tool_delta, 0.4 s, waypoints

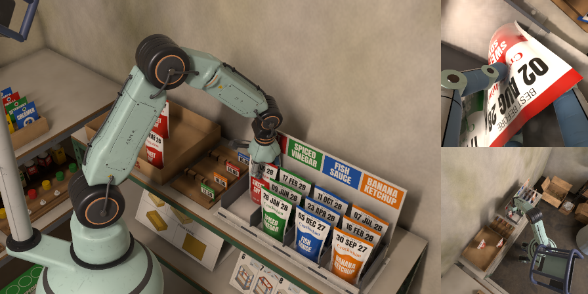R 121 1023 1102, 1 99 15, 58 -13 80, 10, tips 0 -17 146, 8 5 147, -13 5 146. Base. Camera 1146, 0 64 77, 100 1 0

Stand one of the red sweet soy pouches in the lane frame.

R501503491500500500490t500505498i492494495m507498497 B500500500
